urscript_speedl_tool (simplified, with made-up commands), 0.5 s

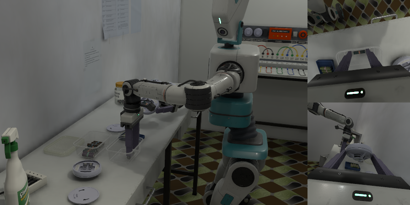R -14 524 1604, -58 -15 -80, -78 -17 60, 102. L -75 614 1312, 0 100 0, -32 0 -95, 58. Base. Camera 648, 0 30 95, 100 -2 0

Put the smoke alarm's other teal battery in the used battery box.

right: speedl(in_tool([0.000, 0.000, 0.000, 0.00, 0.00, 0.00]), a=5)
right: rq_move(72)
left: speedl(in_tool([-0.016, -0.098, -0.134, 0.24, 0.04, -0.32]), a=5)
left: rq_move(140)
set_base([0.000, 0.000, 0.000])
